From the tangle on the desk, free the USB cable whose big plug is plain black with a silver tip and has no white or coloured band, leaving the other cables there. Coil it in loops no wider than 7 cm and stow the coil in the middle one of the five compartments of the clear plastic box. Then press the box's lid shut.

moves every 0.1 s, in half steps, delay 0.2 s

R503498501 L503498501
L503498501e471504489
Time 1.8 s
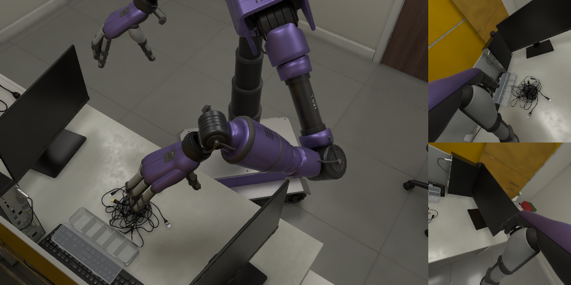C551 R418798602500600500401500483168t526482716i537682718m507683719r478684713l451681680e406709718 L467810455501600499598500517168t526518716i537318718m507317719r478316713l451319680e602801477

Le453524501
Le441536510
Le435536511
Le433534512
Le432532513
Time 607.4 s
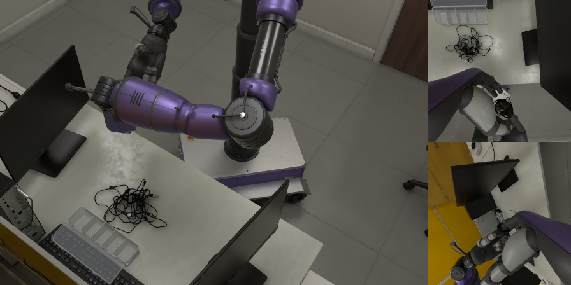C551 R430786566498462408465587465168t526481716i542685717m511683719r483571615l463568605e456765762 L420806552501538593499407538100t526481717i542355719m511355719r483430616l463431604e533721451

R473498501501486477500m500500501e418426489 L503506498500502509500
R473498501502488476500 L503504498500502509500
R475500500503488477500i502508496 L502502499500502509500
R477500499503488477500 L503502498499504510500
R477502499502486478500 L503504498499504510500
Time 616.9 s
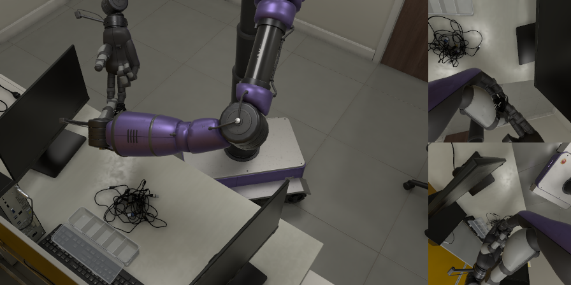C551 R409789552499498400512599498168t526481716i542682718m510683719r483571615l463568605e407676717 L413816547501512599497401512049t527456718i542381719m511381719r483429616l463431605e531733458

Lt499499500
R504496500m501499501
L503498498
hold
Lt499498499
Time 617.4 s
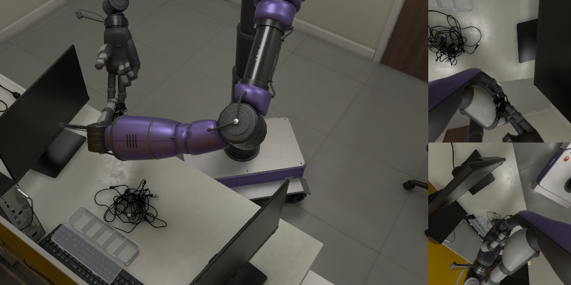C551 R409788553499497400513599497168t526481716i542682718m511684720r483571615l463568605e407679720 L413816547501510599496401511049t527456718i542381719m511381719r483429616l463431605e530734459

hold
hold
Rm500498500 Lt498499500
hold
R504496503
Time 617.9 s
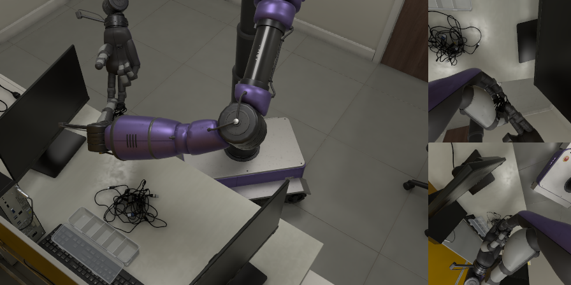C551 R409788553499497400513599497168t526481716i542682718m511684720r483571615l463568605e407679720 L413816547501511599496401511048t527456717i542381719m511381719r483429616l463431605e530734459

L504500500
R504496507 L504500500502500499500
R501496511503498501500 L503500498503500501500
R501496513m501498499 L502500499503500501500
R501494513503500501500 L502500499503500501500t499497500
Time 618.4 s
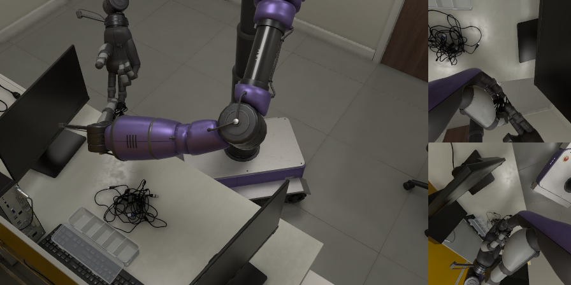C551 R409788554500498400513599498168t526481716i542682718m511684719r483571615l463568605e407679721 L413816547501509600496401509049t526456718i542381719m511381719r483429616l463431605e530734459

R504496511503500501500 L503498501503500501500
R505494509503500501500 L503498501503498501500t500498500
R506494506
R504496503m499499501
L502498499500500500500t501499500
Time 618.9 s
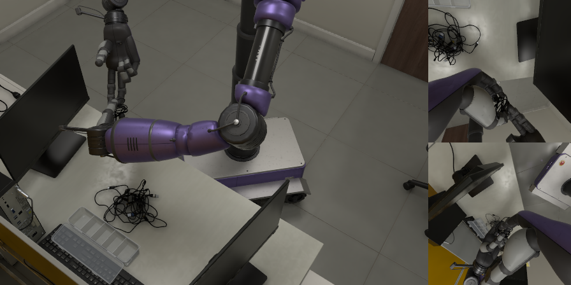C551 R408788557499500400512599500168t526481716i542682718m512682719r483571615l463568605e407674721 L413816547500507600496400507047t525454718i542381719m511380719r483429616l463431605e530735460

hold
Lt501500499
hold
Rm500501500
Lt501501500
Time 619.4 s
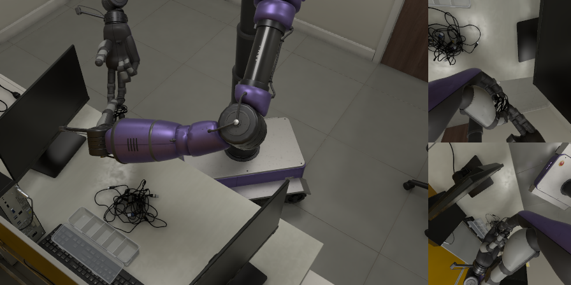C551 R408788557500500400512599500168t526481716i542682718m511682719r483571615l463568605e407675722 L413816547500507600496400507047t526454717i542381719m511380719r483429616l463431605e530735460

hold
Lt500501501
hold
hold
Rm501500500
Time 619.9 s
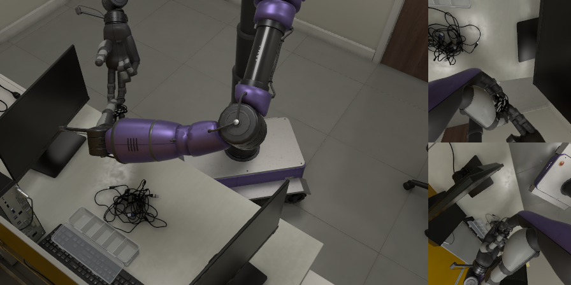C551 R408788557500500400512599500168t526481716i542682718m511683719r483571615l463568605e407675722 L413816547500507600496400507049t526456718i542381719m511380719r483429616l463431605e530735460

hold
hold
L502500499t500492500i500506500m500507500
L502502499t500487500i500512500m500512500
L501504497t500487500i500512500m500513500
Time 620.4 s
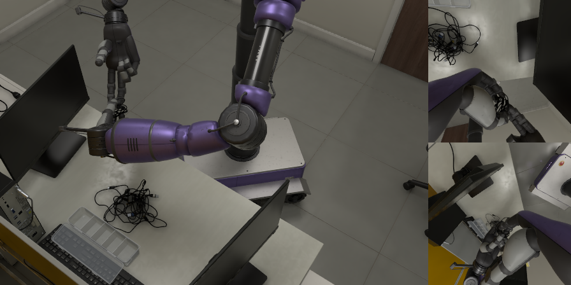C551 R408788557499500400512599500168t526481716i542682718m512683719r483571615l463568605e407675722 L413817547500507600496400507042t526452718i542384719m511384720r483429616l463431605e530735460

Ri499500500m499500500 L501506497t500499499i500512500m500513499
L501506497t501491498i499503499m500504498r500500498l500500498
L501504497t501490498i499502499m500503498r500500495l500500495
Rm500498500 L501504497t501488498i499500499r500500495
R503496498500500500500m500496500 L502506499t500493499r500500495l501499496
